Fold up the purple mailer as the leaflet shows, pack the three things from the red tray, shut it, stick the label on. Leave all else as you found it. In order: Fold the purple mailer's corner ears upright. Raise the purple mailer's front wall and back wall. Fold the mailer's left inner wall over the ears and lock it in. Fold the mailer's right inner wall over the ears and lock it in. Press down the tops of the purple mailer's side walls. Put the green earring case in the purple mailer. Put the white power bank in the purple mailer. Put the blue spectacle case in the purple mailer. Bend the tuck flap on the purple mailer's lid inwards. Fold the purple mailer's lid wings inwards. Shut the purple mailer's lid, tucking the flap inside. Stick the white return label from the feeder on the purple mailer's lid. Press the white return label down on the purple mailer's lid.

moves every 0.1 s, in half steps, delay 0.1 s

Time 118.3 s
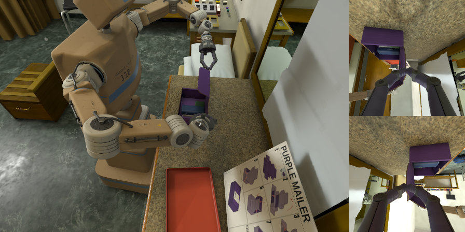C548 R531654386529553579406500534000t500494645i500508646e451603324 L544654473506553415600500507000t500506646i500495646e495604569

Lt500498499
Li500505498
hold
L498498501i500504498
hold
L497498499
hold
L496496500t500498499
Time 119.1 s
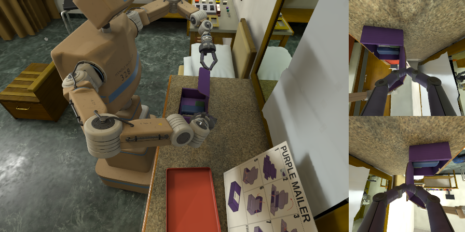C548 R531654386529553580406500534000t500494645i500508646e451603324 L544654473506553415600500507000t500507646i500494647e495604569

hold
hold
R499498509 L497498493
R500500517 L494498485
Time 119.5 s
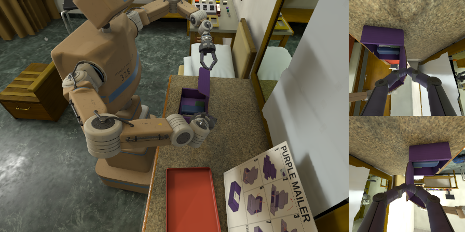C548 R531654386529553579406500534000t500494645i500508646e451603324 L544654473506553415600500507000t500507646i500494647e495604568

R492500518500498500500 L487498488500502500500
R481498512498494501500 L477498496502506499500
R472496515498492501500t500507497i500490495 L468496495502508499500t500496498i500506497
R468496523498490501500t500521489i500474484 L464496490502510499500
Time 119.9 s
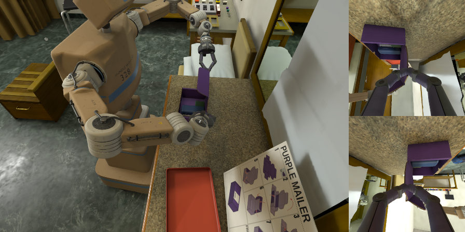C548 R529654388527554580405500532000t500494645i500508646e451603324 L541654471504554416600500505000t500506645i500496646e495604569

R466496534497488499500t500529481i500462471 L460496479504512499500
R469496542495486493500t500528481i500462470 L458496469505514496500t500496499
R473496542492486479500t500521485i500468477 L461494466504514481500i500506498
R478494543490486468500t500515490i500476485e492490497 L464494462500514466500t500496499i500506498
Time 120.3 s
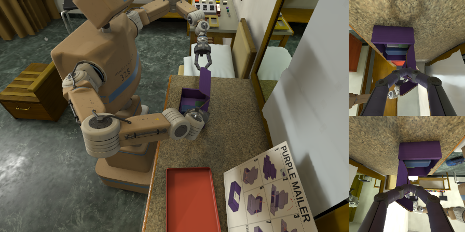C548 R523654395522556580403504524000t500499643i500506645e450602323 L533654467499556417600498497000t500505645i500496645e496603567

R485492549489488459500t500509495i500483491 L470492456498512456500
R492490552489492461500t500506497i500484492 L477492451501508457500i500507497e512492482
R503492552494502472500t500508496i500481491 L486492447497498471500t500495498i500509496e518492474
R508498544501512487500t500510495i500479489 L495496453495488487500t500493497i500511495
